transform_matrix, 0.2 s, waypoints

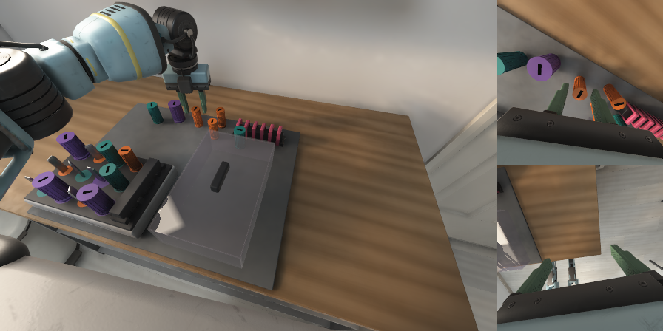R 412 -282 1083, 0 0 -100, 0 -100 0, 110. L 678 271 851, 0 0 -100, 21 -98 0, 42. Base. Head 11 52. Camera 212 15 1224, 60 12 -79, 20 -98 0
right matrix: 1.000 0.000 0.000 0.412 0.000 -1.000 0.000 -0.282 0.000 0.000 -1.000 1.083; gripper: 0.110
left matrix: 0.978 0.209 0.001 0.678 0.209 -0.978 -0.001 0.271 0.000 0.001 -1.000 0.851; gripper: 0.042
base: 0.000 0.000 0.000
head: 0.200 0.909

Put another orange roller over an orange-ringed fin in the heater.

right matrix: 1.000 0.000 0.000 0.411 0.000 -1.000 0.000 -0.282 0.000 0.000 -1.000 1.083
left matrix: 0.978 0.209 0.001 0.677 0.209 -0.978 -0.001 0.271 0.001 0.001 -1.000 0.841
